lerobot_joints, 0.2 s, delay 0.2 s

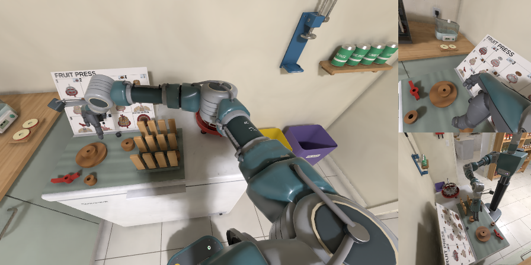R joints 81 15 -82 78 63 -57 54, 632 146 179, -10 28 -95, 94 33 0, 77, tips 15 0 124, 23 92 125, 6 92 125, -10 40 66, -22 39 60. Torso joints 746. Base. Camera 123 -37 612, 56 -29 -77, -46 -89 0
{"j1.pos": 80.6, "j2.pos": 14.5, "j3.pos": -81.7, "j4.pos": 78.4, "j5.pos": 63.0, "j6.pos": -56.7, "j7.pos": 54.0, "grip.pos": 80, "thumb_x.pos": 14.8, "thumb_y.pos": 0.3, "thumb_z.pos": 124.1, "index_x.pos": 23.4, "index_y.pos": 92.4, "index_z.pos": 125.2, "middle_x.pos": 6.4, "middle_y.pos": 92.4, "middle_z.pos": 125.0, "ring_x.pos": -10.1, "ring_y.pos": 40.1, "ring_z.pos": 65.8, "little_x.pos": -21.7, "little_y.pos": 39.3, "little_z.pos": 59.8, "t1.pos": 745.6, "forward.pos": 0.0, "left.pos": 0.0, "turn_left.pos": 0.0}

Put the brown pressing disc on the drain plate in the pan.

{"j1.pos": 75.5, "j2.pos": -3.2, "j3.pos": -85.2, "j4.pos": 54.1, "j5.pos": 57.7, "j6.pos": -48.6, "j7.pos": 54.7, "grip.pos": 80, "thumb_x.pos": 14.8, "thumb_y.pos": 0.3, "thumb_z.pos": 124.1, "index_x.pos": 23.3, "index_y.pos": 92.5, "index_z.pos": 125.2, "middle_x.pos": 6.4, "middle_y.pos": 92.5, "middle_z.pos": 125.0, "ring_x.pos": -10.2, "ring_y.pos": 40.0, "ring_z.pos": 65.5, "little_x.pos": -21.5, "little_y.pos": 39.3, "little_z.pos": 59.9, "t1.pos": 748.3, "forward.pos": -0.1, "left.pos": 0.1, "turn_left.pos": 0.0}
